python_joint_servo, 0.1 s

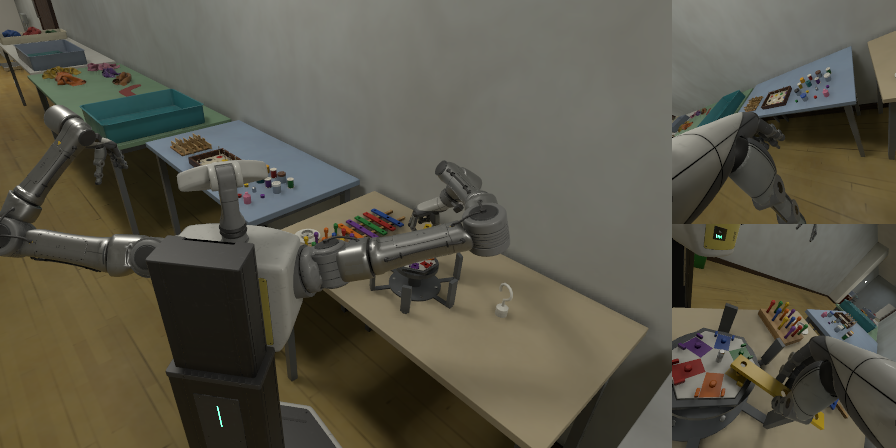R joints 77 104 -74 105 140 -71 -69, 484 -470 127, 0 0 -100, 18 98 0, 17, tips 16 36 134, 25 69 135, 6 68 134, -11 47 60. L joints -37 91 86 121 105 -97 27, 359 536 341, 0 0 -100, -100 0 0, 104, tips 9 10 133, 25 -112 135, 7 -113 135, -11 -113 131. Torso joints 564. Base. Camera -814 -416 952, 84 16 -52, 18 -98 -1
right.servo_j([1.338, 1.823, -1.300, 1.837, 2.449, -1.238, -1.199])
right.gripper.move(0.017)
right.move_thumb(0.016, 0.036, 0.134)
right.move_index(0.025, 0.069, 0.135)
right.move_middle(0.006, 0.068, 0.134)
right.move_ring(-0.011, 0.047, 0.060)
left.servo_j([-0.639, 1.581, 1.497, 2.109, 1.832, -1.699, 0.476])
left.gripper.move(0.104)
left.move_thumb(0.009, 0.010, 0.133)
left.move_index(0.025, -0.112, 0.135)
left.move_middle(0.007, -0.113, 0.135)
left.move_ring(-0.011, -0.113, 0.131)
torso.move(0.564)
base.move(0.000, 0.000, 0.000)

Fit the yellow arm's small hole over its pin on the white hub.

right.gripper.move(0.002)
right.move_thumb(0.015, 0.053, 0.128)
right.move_index(0.024, 0.060, 0.132)
right.move_middle(0.007, 0.060, 0.131)
right.move_ring(-0.011, 0.046, 0.060)
